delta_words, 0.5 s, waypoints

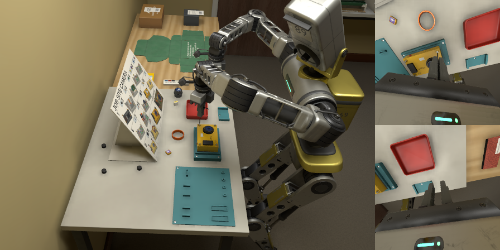R 149 819 1214, 0 100 0, 2 0 100, 16. L 85 818 989, 0 100 0, 52 0 85, 2. Base. Camera 942, 3 67 74, 100 -4 0

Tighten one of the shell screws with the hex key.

R right 0 L left 1 ccw 68 close 2 B500500500
